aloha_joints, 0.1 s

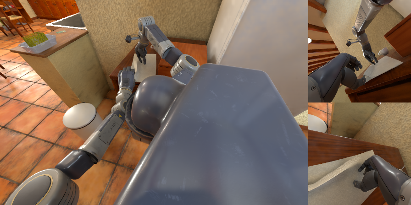R joints 94 85 -65 55 69 -81 -6, 313 -734 19, -20 8 -98, 75 -62 -21, 17, tips 15 24 124, 15 69 125, 6 43 74, -10 40 66, -21 39 59. L joints -55 76 -91 33 -54 -22 138, 302 -542 35, 23 -81 -54, -16 52 -84, 30, tips 15 -25 124, 21 -69 126, 4 -69 125, -12 -70 121, -27 -72 109. Torso joints 500. Camera 52 -78 427, 17 -62 -76, -96 -27 0
[-0.955, 1.319, -1.584, 0.583, -0.945, -0.392, 2.411, 0.31, 0.015, -0.025, 0.124, 0.021, -0.069, 0.126, 0.004, -0.069, 0.125, -0.012, -0.070, 0.121, -0.027, -0.072, 0.109, 1.648, 1.480, -1.139, 0.958, 1.212, -1.421, -0.102, 0.18, 0.015, 0.024, 0.124, 0.015, 0.069, 0.125, 0.006, 0.043, 0.074, -0.010, 0.040, 0.066, -0.021, 0.039, 0.059, 0.500]

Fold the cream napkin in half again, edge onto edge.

[-0.970, 1.329, -1.580, 0.553, -0.915, -0.352, 2.387, 0.31, 0.015, -0.024, 0.124, 0.021, -0.069, 0.125, 0.004, -0.070, 0.125, -0.012, -0.070, 0.121, -0.027, -0.072, 0.109, 1.647, 1.478, -1.141, 0.953, 1.211, -1.421, -0.103, 0.20, 0.015, 0.024, 0.124, 0.015, 0.073, 0.126, 0.006, 0.043, 0.074, -0.010, 0.040, 0.066, -0.021, 0.039, 0.059, 0.500]
